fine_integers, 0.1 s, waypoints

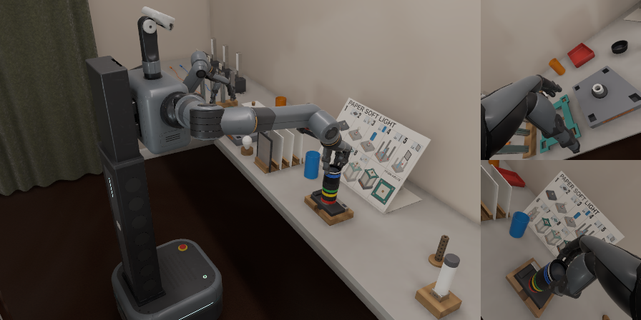R 438 -551 183, 0 1 -100, 98 20 0, 46, tips 17 17 123, 26 79 124, 6 79 125, -13 42 57. L 457 208 169, 0 0 -100, -100 0 0, 96, tips 17 13 122, 29 -106 123, 6 -107 125, -18 -107 121. Base. Camera -454 -1362 902, 47 72 -51, 84 -54 0
43784,-55051,18287,-19895,-24253,-83,4551,1730,1661,12344,2644,7865,12448,560,7859,12450,-1349,4216,5662,45723,20826,16928,22207,-22203,11,9600,1686,1266,12195,2906,-10600,12348,560,-10693,12459,-1799,-10702,12099,0,0,0

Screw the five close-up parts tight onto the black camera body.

43830,-55321,17972,-23639,-20712,-22,3160,1852,3920,11910,2544,6560,12258,560,6619,12150,-1332,4181,5677,45797,20609,16934,22214,-22210,-8,9600,1686,1266,12195,2906,-10600,12348,560,-10693,12458,-1799,-10702,12099,-5,0,-9
